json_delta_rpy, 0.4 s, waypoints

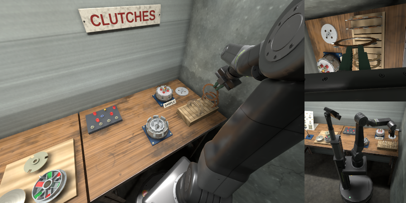R 494 220 1081, 24 34 -91, -19 -90 -38, 11. Base. Head 50 45. Camera -117 63 1476, 45 54 -71, 77 -64 0

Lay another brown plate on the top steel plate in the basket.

{"arm": {"position": {"x": -54.0, "y": 8.2, "z": 50.8}, "rotation": {"roll": 5.0, "pitch": 12.0, "yaw": -1.9}, "grip": 0.00}}
